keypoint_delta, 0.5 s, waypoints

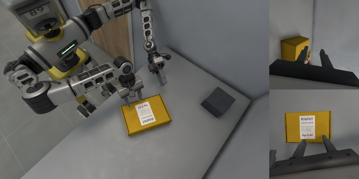R -24 627 252, 17 94 -30, -87 0 -49, 56. L 125 628 348, 29 26 -92, 7 -97 -25, 41. Base. Camera 785, -3 90 44, 100 4 0

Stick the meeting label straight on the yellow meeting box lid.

R448467505502501505494500500 L500500500 B500500500
